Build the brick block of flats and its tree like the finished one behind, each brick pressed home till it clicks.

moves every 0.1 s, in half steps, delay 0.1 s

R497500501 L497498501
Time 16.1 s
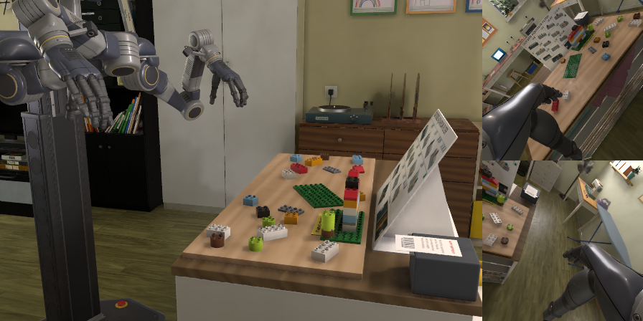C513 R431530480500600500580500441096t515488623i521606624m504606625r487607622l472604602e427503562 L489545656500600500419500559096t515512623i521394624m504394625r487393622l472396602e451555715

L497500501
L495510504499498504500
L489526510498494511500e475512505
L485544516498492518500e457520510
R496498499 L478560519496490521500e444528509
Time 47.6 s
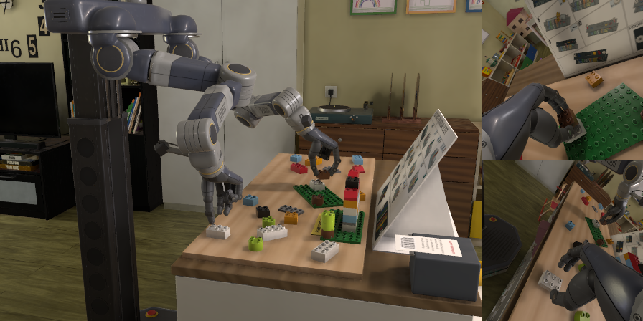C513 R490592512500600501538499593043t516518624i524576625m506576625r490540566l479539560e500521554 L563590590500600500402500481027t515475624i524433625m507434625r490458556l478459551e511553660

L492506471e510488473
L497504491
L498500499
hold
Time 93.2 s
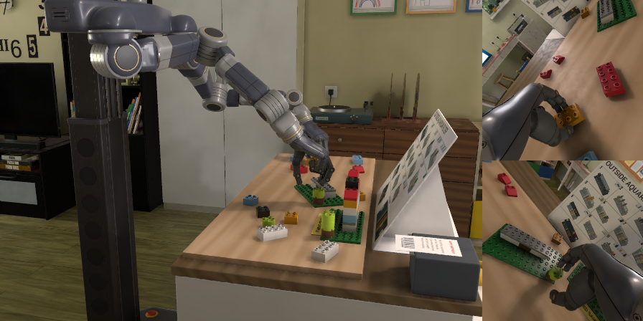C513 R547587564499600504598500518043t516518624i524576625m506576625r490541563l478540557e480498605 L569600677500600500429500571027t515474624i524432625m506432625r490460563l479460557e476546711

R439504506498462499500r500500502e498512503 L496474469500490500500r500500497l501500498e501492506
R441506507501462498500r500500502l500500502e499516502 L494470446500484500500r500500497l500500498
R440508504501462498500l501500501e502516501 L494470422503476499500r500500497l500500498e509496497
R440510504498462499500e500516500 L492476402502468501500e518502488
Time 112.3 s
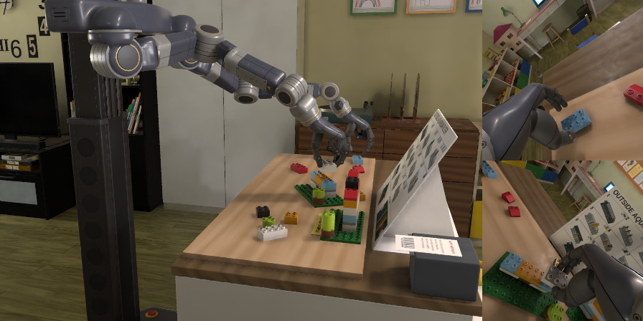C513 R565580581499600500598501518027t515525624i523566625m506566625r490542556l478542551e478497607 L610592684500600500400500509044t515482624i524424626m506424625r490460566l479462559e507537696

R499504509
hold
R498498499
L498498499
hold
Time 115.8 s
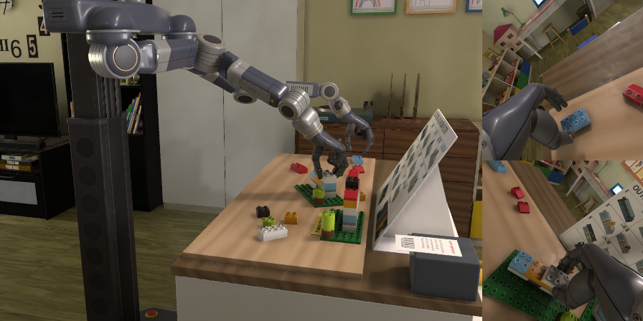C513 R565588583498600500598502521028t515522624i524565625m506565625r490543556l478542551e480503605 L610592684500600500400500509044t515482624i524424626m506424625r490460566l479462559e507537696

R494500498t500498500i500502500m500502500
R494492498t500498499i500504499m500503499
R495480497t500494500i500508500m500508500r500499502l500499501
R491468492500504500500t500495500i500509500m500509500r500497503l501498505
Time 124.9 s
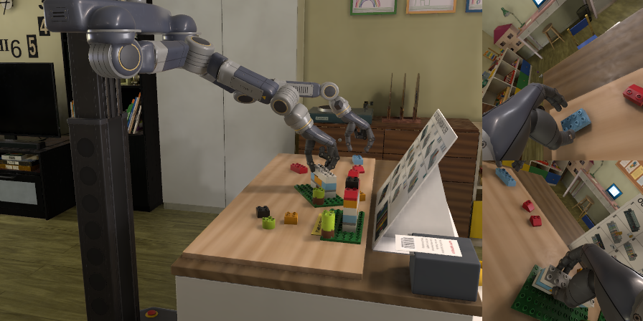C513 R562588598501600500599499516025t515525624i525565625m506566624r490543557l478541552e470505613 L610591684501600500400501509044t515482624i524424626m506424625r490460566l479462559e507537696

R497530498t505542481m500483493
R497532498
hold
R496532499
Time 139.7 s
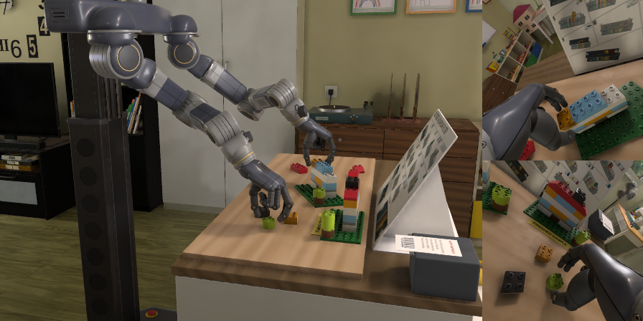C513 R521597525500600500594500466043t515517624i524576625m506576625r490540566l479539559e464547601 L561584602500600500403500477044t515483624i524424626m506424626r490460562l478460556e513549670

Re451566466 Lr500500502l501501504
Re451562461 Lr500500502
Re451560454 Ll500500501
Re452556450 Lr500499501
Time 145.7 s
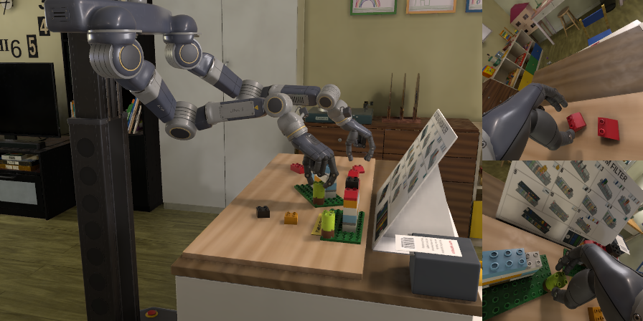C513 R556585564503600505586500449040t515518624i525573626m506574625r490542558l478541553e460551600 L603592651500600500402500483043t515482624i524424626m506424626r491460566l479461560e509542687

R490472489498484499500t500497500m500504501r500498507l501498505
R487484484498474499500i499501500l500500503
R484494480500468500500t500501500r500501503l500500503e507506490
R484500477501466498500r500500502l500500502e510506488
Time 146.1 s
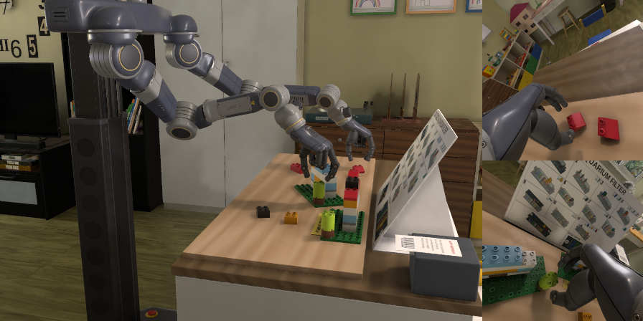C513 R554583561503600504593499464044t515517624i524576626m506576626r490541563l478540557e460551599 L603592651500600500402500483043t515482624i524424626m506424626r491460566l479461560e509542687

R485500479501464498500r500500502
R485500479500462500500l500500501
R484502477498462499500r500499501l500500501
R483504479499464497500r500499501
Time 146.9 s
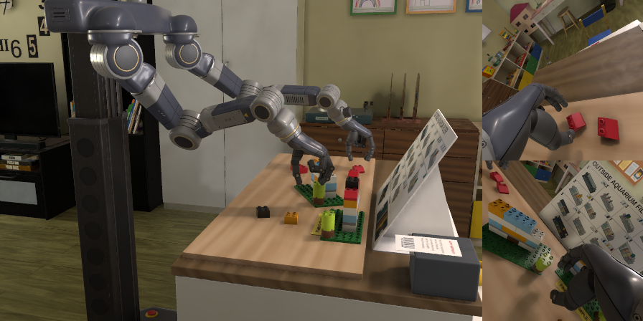C513 R548584552502600505598497522043t515518624i524576626m506576626r490540566l479539559e466557588 L603592651500600500402500483043t515482624i524424626m506424626r491460566l479461560e509542687

R483508479500464500500e525498473
R483506479500464500500
R484506477498464499500
R484506480498464499500
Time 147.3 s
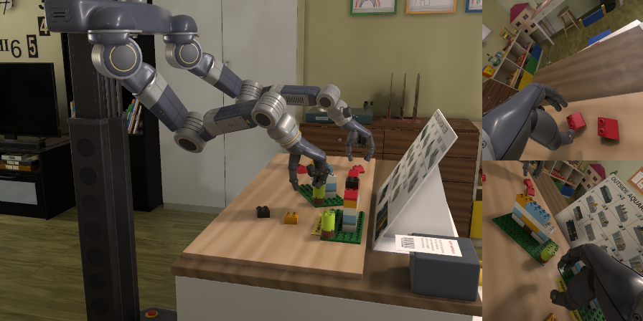C513 R545586548501600504588497547043t515518624i524576626m506576626r490540566l479539560e470557582 L603592651500600500402500483043t515482624i524424626m506424626r491460566l479461560e509542687

R484508480500464500500
R484508480500464500500
R484506477498464499500
R484506477498464499500
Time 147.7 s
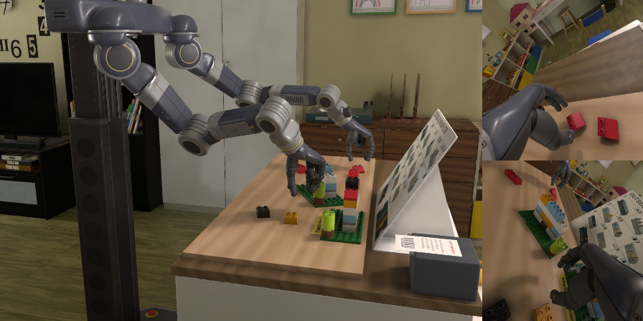C513 R542588543500600503572498570043t515518624i524576626m506576626r490540566l479539560e474557574 L603592651500600500402500483043t515482624i524424626m506424626r491460566l479461560e509542687

R484506480500464500500e523490468
R484506480500464500500e522490469
R483508479498464499500e517494466
R483508479498464499500
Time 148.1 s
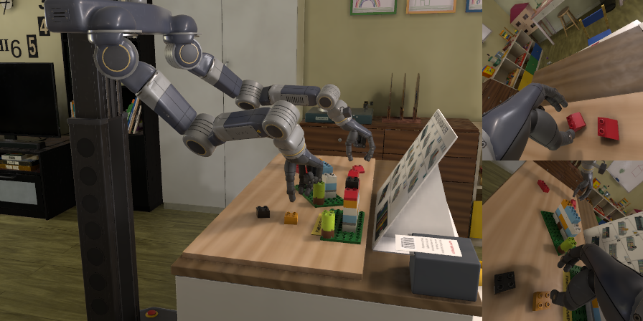C513 R539589539500600502553498585043t515518624i524576626m506576626r490540566l479539560e478556567 L603592651500600500402500483043t515482624i524424626m506424626r491460566l479461560e509543687

R484506480498464499500
R485506479498464499500
R485506479498466499500e516486475
R486506481497470501500e534460503
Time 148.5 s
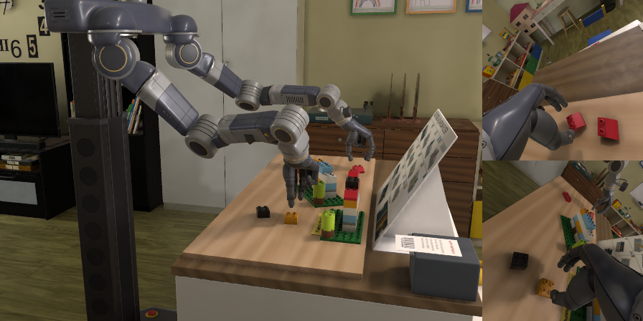C513 R536591535500600501528499596043t515518624i524576626m506576626r490540566l479539560e481555560 L603592650500600500402500483043t515482624i524424626m506424626r491460566l479461560e509542687

R489504488497478501500e538452518
R493502496500486500500e527464513
R494500498500494500500e514482504
hold
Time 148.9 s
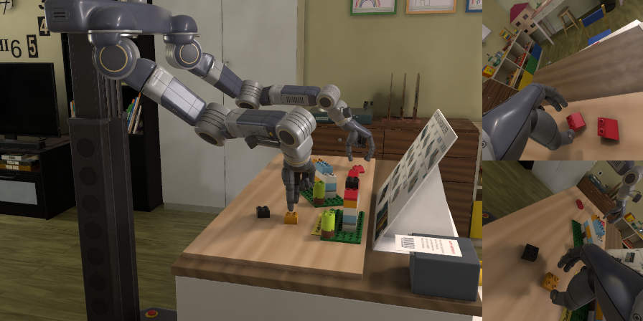C513 R535592533500600500516500599043t515518624i524576626m506576626r490540566l479539560e487547563 L603592651500600500402500483043t515482624i524424626m506424626r491460566l479461560e509543687

hold
hold
R498520499
R498538499500498500500t500504500i500495500m500495500
R498540499t500505500i500494500m500494500
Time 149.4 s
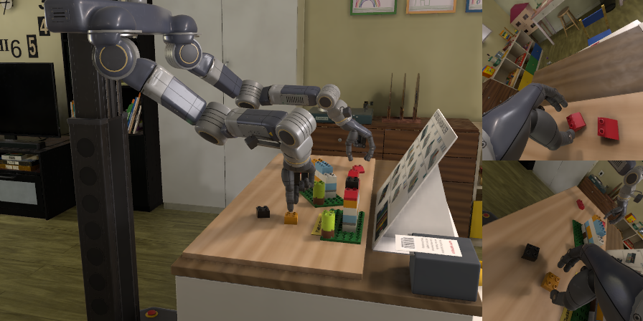C513 R534595533500600500516500599042t515518624i524575626m506575626r490540566l479539560e486549563 L603592651500600500402500483043t515482624i524424626m506424626r491460566l479461560e509543687

R498530499i500494500m500494500
R498518499t500504500i500494500m500494500
Rt500504500i500494500m500494500
Rt500504500i500493500m500494500
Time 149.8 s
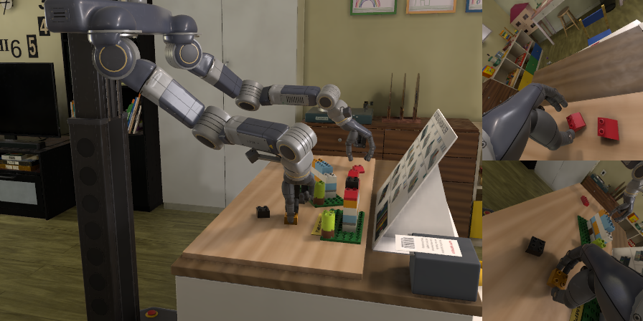C513 R535600533500600500515500599030t515523624i524568626m506568626r490540566l479539560e485550562 L603592650500600500402500483043t515482624i524424626m506424626r491460566l479461560e509543687

Rt500504499i499497499m500498499
Rt501511498i499496498m500496498r500500497l500500498
R497498498t501516496i499494498m500495497l501500497
R497492501500502500500m500494497r500500497
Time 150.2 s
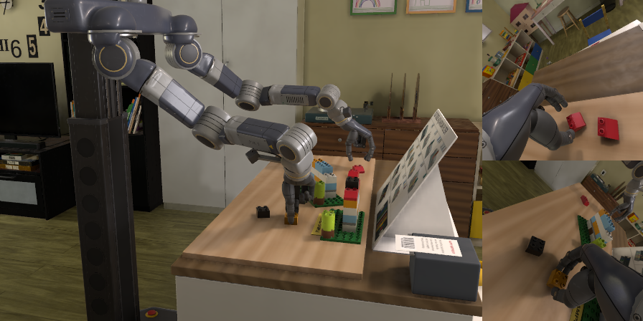C513 R535600533500600500515500599027t515524624i524566626m506566626r490540564l479539558e485550562 L603592650500600500402500483043t515482624i524424626m506424626r491460566l479461560e509543687

R499482504500504500500t501515496i499492498m500492497r500500497l501501497
R507472514500510500500i499491498r500500497
R515466524500518500500r500500497l500500498
R523466534500528500500t501515497r500500497l500500498e504482538
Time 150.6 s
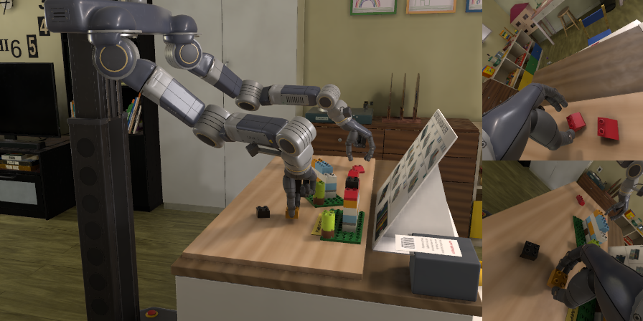C513 R537594537500600500526500597027t515524624i524565626m507566625r490540560l479540554e485549565 L603592650500600500402500483043t515482624i524424626m506424626r491460566l479461560e509543687

R528466542500534500500e500480548
R530466546500536500500r500501498l500501498e496482550
R530466546501536498500e494484549
R530468546501536498500
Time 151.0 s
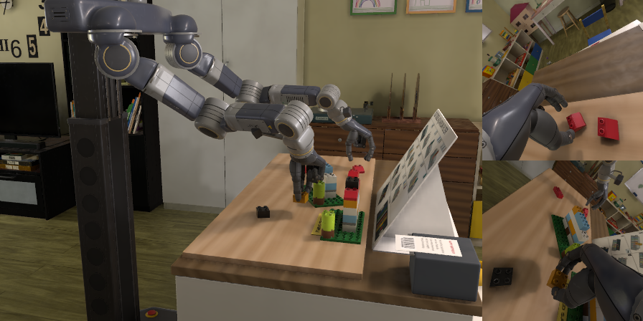C513 R545587547500600500551500586027t515524624i524565626m507566625r490540558l479540552e485545576 L603592651500600500402500483043t515482624i524424626m506424626r491460566l479461560e509543687

R530468546500536500500m499493498r500501499l500501499
R532468547498536499500
R530472546498536499500
R530476546500538500500t502516496r499501499e483482544
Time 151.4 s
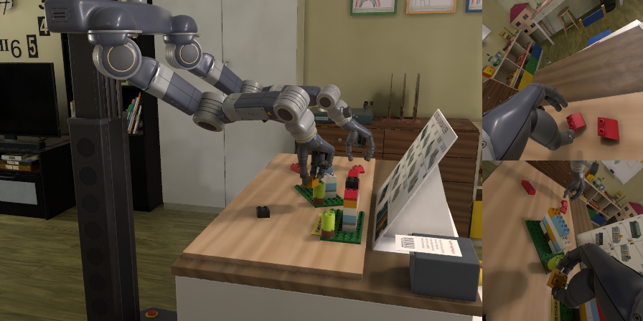C513 R552581558500600500573500569027t515524624i524565626m506566626r490541557l478541551e481542587 L603592651500600500402500483043t515482624i524424626m506424626r491460566l479461560e509543687

R530478546501538498500e482482543
R530482546501536498500e479486539
R530484546500536500500e480488535
R530484546500536500500e481486533
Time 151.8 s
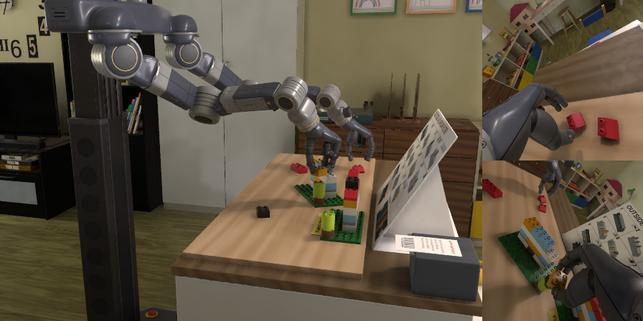C513 R558578567500600500587500549027t515524624i524565626m506566626r490542556l478541551e477538596 L603592651500600500402500483043t515482624i524424626m506424626r491460566l479461560e509542687

R528484545500536500500
R528486542499534497500
R524490537499530497500
R515496524500520500500
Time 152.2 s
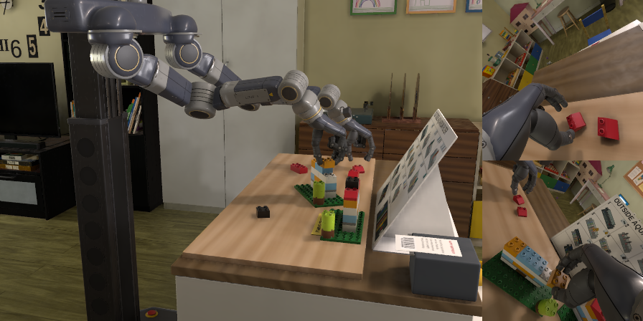C513 R565575576500600500597500525027t515524624i524566626m506566626r490542556l478541551e473536602 L603592651500600500402500483043t515482624i524424626m506424626r491460566l479461560e509542687

R507500512500510500500
hold
hold
hold
R499514502502502501500
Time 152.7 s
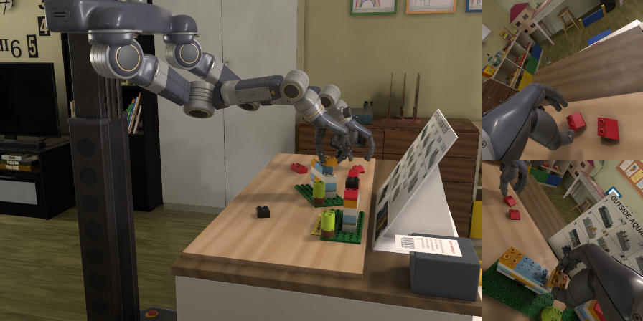C513 R566575578500600500598500521027t515524624i524566626m506566626r490542556l478541551e472536602 L603592650500600500402500483043t515482624i524424626m506424626r491460566l479461560e509542687

R501528503503504502500
R499530502
R498524499
R497516501e501502498
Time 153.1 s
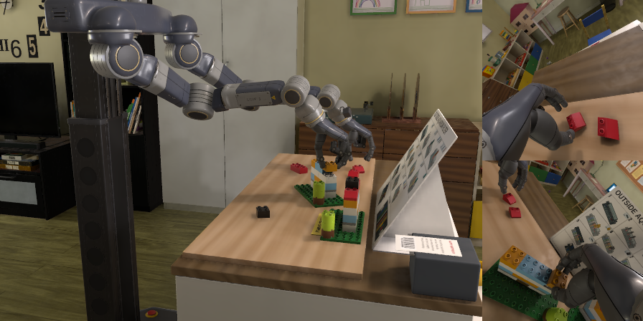C513 R566581578499600501598501519027t515524624i524566626m506566626r490542556l478541551e472538601 L603592651500600500402500483043t515482624i524424626m506424626r491460566l479461560e509542687

R496512499e503498499
hold
hold
hold
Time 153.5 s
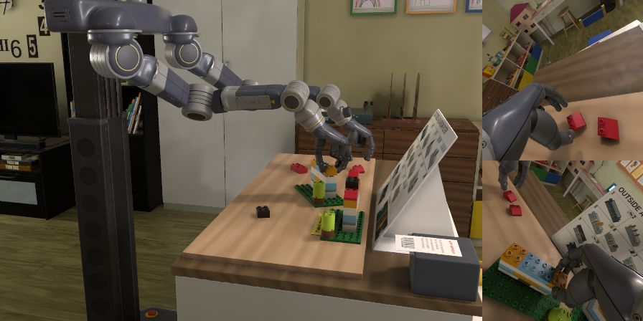C513 R566582578499600501598500519027t515524624i524565626m506566626r490542556l478541551e472538601 L603592651500600500402500483043t515482624i524424626m506424626r491460566l479461560e509542687

hold
R498508499t503520495i498490497m500491497r500501500
R498512499t505532488i497483494m499485493
R497514498t506542481i497478491m499480490
R497518498t506543481m499480491
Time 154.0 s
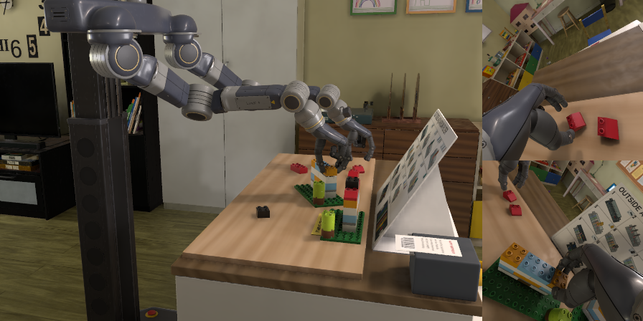C513 R566583578500600501598500519025t515525624i524565625m506565625r490543557l478541551e472538601 L603592651500600500402500483043t515482624i524424626m506424626r491460566l479461560e509542687

R497518498t506542481
R496520499
Ri495479492r500501499
hold
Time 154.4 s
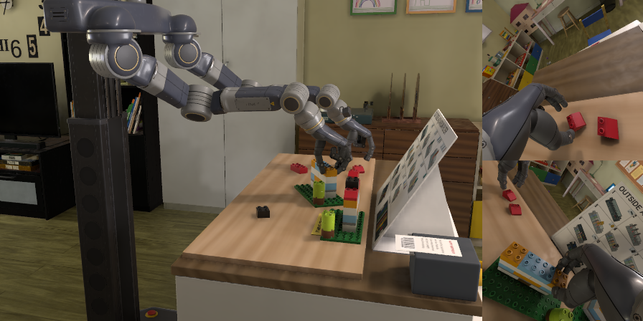C513 R566583578500600501598500519025t515525624i524564625m507565625r490543556l478541551e471539601 L603592651500600500402500483043t515482624i524424626m506424626r491460566l479461560e510542687

hold
R497520498t505542481m499480491
R497518498t503533488i498484494m499485493 L500502500
R497512498t501512497i499494498m499495498 L500520500
R497504498t500499500i500501500m500501500 L499538497502502501500t500496500i500505500m500505500
R497502498t500498500i500502500m500502500 L499542497t500495500
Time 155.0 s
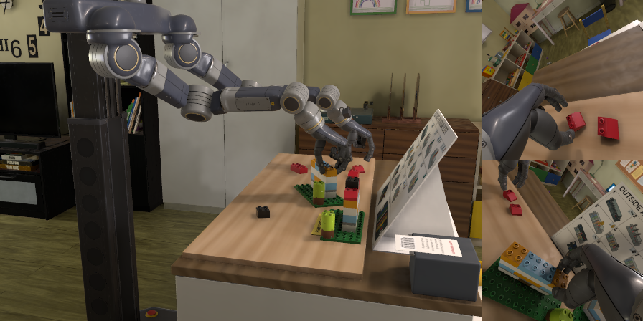C513 R566583579499600501598500519028t515523624i523565625m506566625r490543556l478541551e472539601 L603597651499600500401499483041t515481624i524426626m506426626r491460566l479461560e509544686

R497500498t500498500i500503500m500503500 L498530499i500506500m500506500
R497492498t500497500i500504500m500504500 L496514499t500496500i500506500m500506500
R494480498t501493500i500508500m500508500r500498503l500499502 Lt500496500i500506500m500506500
R491468496500496500500t501496500i500507500r500499503l501498505 Lt500496500i500506500m500506500
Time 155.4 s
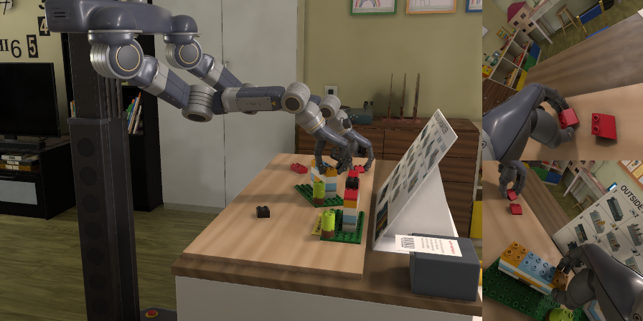C513 R566583578499600501598501519035t515520624i523569625m506570625r490543556l478541551e472538601 L603601651499600500401499484030t515477624i524432626m506432626r491460566l479461560e508545685

R487462491500490500500r500498506l500499504 Li499502499m500502499
R478470483500480500500t500501500r500499503 Lt501491498i499503499m500503498r499500498l500500498
R466482475501472498500r500500502l500500502e512496493 L497498498t502485496i499505498m500505497r500500497l501500497
R459494471501466498500r500500502 L498490496i499506498r500500497
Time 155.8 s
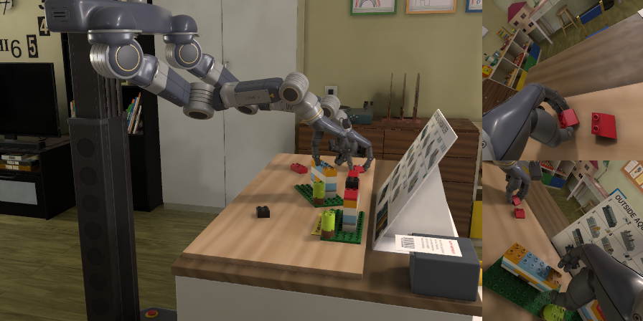C513 R562576575499600501595500532043t515517624i523575625m506575625r490541562l478540556e473537601 L603601651499600500401499484028t515476624i524433626m506434625r490460564l479461558e508546685

R455500471500462500500 L495480492t501485497i499508498m499508498r500500497l501499497
R454506468501462503500r500500502l500500502 L488466478t501486497i499509498r500500497e505488503
R454510468502462501500r500500502 L477456461r500500497l500500498e508486503
R454514468500462500500 L467454440500498500500i499508498r500500497l500500498
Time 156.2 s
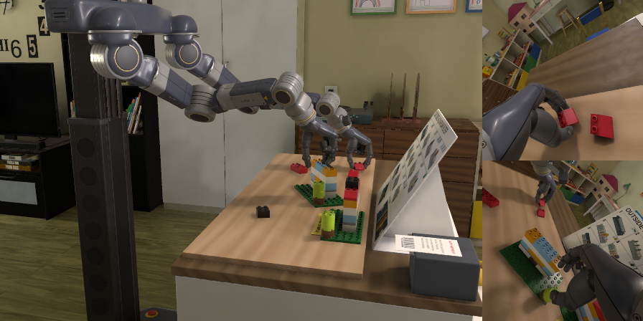C513 R552577569499600501581500558043t515517624i523575625m506575625r490541564l478540558e475540597 L601595646500600500401500483027t515476624i524434625m506434626r490460560l479460555e509544686

R455516471500462500500l501500501 L459458423
R455518471500462500500r500499501 L454462413m500507497r500499498l500499498
R456518469500462500500e512514470 L452466412e519496472
R456518469500462500500e512512470 L452470412500498500500e522492466
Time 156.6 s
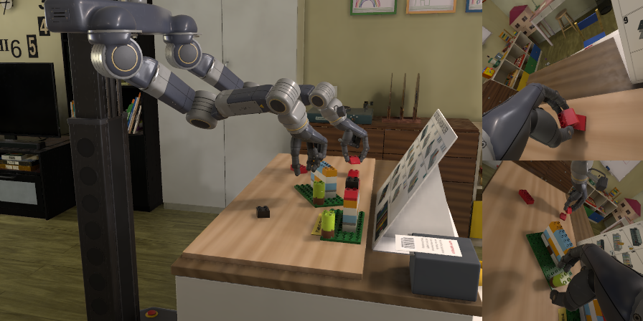C513 R543581562499600500561500579043t515517624i523575625m506575625r490540566l479540559e477544591 L592587628500600500402500483027t515476624i524434625m506434625r491459558l479459552e512544681

R455518471502462501500l500499500 L452470412r499499499l500499499e524492459
R453518469500462500500 L452468412e523492453
R454518468500462500500 L452468412e525490447
R457516467500464500500e518494480 L452468412t500485496r500499499e525486443
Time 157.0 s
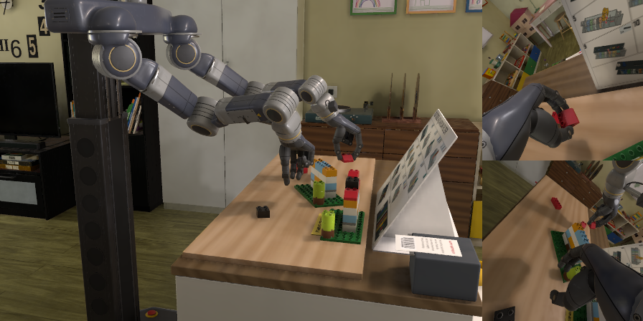C513 R533585556500600500536500593043t515517624i523575625m506575625r490540566l478539559e478548584 L582580609500600500402500482027t515476624i524434625m506434625r490458557l478458551e517542672

R457518467500464500500e537446505 L452470412500498500500e524484437
R456516472500462500500e546422513 L452468412
R454516475500460500500e539434502 L454470413
R455516473498462499500e530450494 L457474419
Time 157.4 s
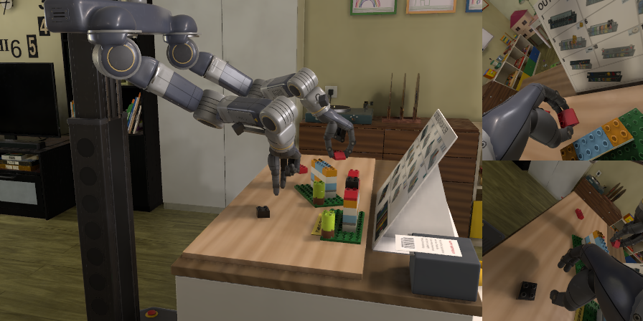C513 R524589549500600501509499600043t515517624i523575625m506575625r490540566l478539559e486536585 L572574590500600500402500481027t514476624i524434625m506434625r490458556l478458551e521538658

R460514474498466499500e524464489 L461480432
R470510480499474502500e515480488 L473488454
R482506488499484502500e508490491 L485496476
R489504495e504496493
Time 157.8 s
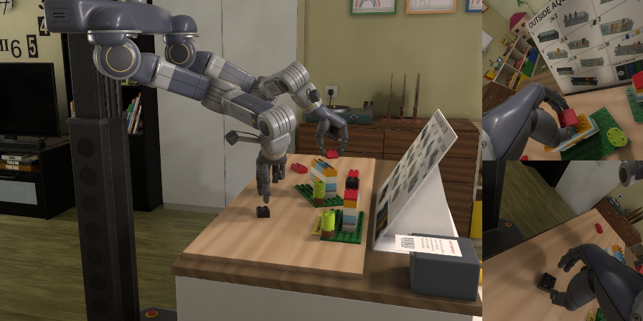C513 R517592545500600500489500599043t515517624i523575625m506575625r490540566l478539559e489531584 L566571579500600500402500481027t514476624i524434625m506434625r490458556l478458551e522536649

R496500499500498500500 L497500501
L497500501500500500500
hold
L498500499
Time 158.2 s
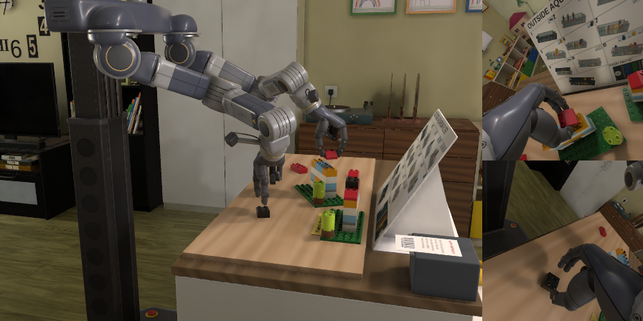C513 R517592545500600500488500599043t515517624i523575625m506575625r490540566l478539559e489530583 L566571579500600500402500480027t514476624i524434625m506434625r490458556l478458551e522536649

L499512502500498500500
L498524503
L496528502
L499524502
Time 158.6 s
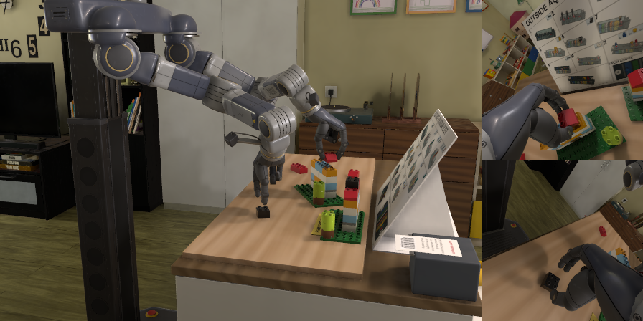C513 R517592545500600500488500599043t515517624i523575625m506575625r490540566l478539559e489530583 L566576579500600500402500480027t514476624i524434625m506434625r490458556l478458551e521538649

L497518501
L497512501
hold
L497502501
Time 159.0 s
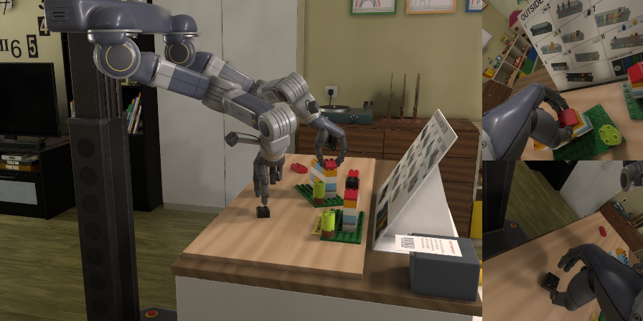C513 R517592545500600500488500599043t515517624i523575625m506575625r490540566l478539559e489530583 L566578579500600500402500480027t514476624i524434625m506434625r490458556l478458551e520540649

hold
hold
L498506499t503475492i498513496m500512495r500500501
L498510499t505462484i497520493m499519491
L497512501t506458482i497521492m499520491
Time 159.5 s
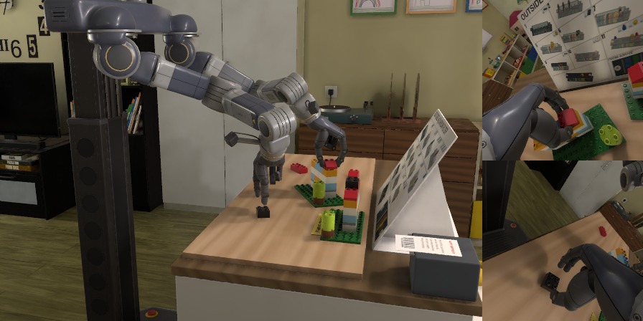C513 R517592545500600500488500599043t515517624i523575625m506575625r490540566l478539559e489530583 L566579579500600500402500480026t514475624i524435625m506434625r490458557l478458551e520540649

L497514501r500499499
L497516501
L497518501
hold
